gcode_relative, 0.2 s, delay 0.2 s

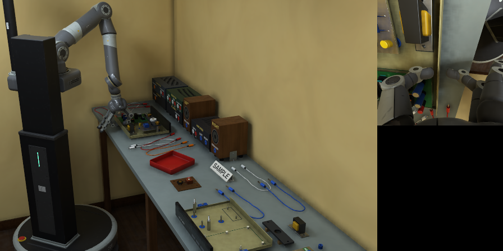R 332 -213 826, 7 -7 -100, -70 71 -10, 26, tips 0 -26 158, 30 122 160, 0 23 160, -30 123 159. Base. Camera -2005 -1589 1860, 87 35 -36, 37 -93 0

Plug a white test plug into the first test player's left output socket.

G91 G1 X0.0 Y0.0 Z0.0 A0.0 B0.0 C0.0 S13.1
M100 (thumb) 0.0 1.5 0.0
M100 (middle) 0.0 -2.6 0.1
